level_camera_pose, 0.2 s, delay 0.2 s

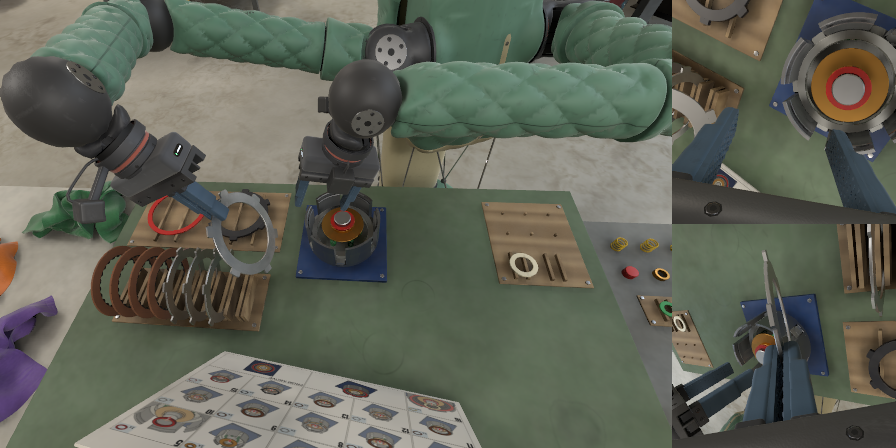R -193 376 288, 49 87 -4, -87 49 7, 3. L -45 439 355, -32 95 3, 94 32 10, 70. Camera 629, -4 82 57, 100 5 0
R452594322549587496413549507003 L489610339468595503594532510070

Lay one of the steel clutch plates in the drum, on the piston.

R455593327566575495425566506000 L486606336457590504584538539070
